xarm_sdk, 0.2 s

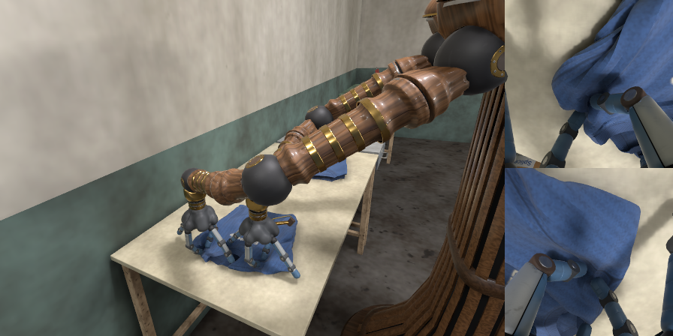R 558 236 817, 1 0 -100, 21 98 0, 15, tips 0 -18 175, 142 0 161, 0 17 175, -142 0 161. L 781 255 818, 0 -1 -100, -21 -98 1, 16, tips 0 16 176, 141 0 162, 0 -20 177, -140 0 163. Base. Camera 209 926 1492, 42 -82 -39, -90 -44 -6
right.set_servo_cartesian([558.0, 236.5, 816.7, -179.8, 0.6, 168.0])
right.set_gripper_position(67)
right.move_thumb(0.0, -17.7, 175.2)
right.move_index(142.0, -0.1, 161.3)
right.move_middle(0.2, 17.4, 174.8)
right.move_ring(-142.3, 0.1, 160.7)
left.set_servo_cartesian([781.5, 255.1, 817.8, 179.6, -0.2, -12.2])
left.set_gripper_position(71)
left.move_thumb(0.0, 16.2, 175.7)
left.move_index(140.8, 0.0, 162.0)
left.move_middle(0.0, -19.8, 177.4)
left.move_ring(-139.7, 0.0, 162.5)
base.move(0.0, 0.0, 0.0)

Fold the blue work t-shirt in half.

right.set_servo_cartesian([558.0, 236.7, 814.5, -179.9, 0.5, 168.0])
right.set_gripper_position(16)
right.move_thumb(0.0, -14.0, 174.1)
right.move_index(133.3, -0.1, 168.4)
right.move_middle(0.2, 10.2, 171.6)
right.move_ring(-134.6, 0.2, 166.6)
left.set_servo_cartesian([781.0, 254.7, 814.8, 179.7, -0.1, -12.3])
left.set_gripper_position(135)
left.move_thumb(0.0, 26.2, 179.7)
left.move_index(146.0, 0.0, 157.9)
left.move_middle(0.0, -24.5, 179.2)
left.move_ring(-145.2, 0.0, 157.5)
base.move(0.1, -0.1, 0.0)
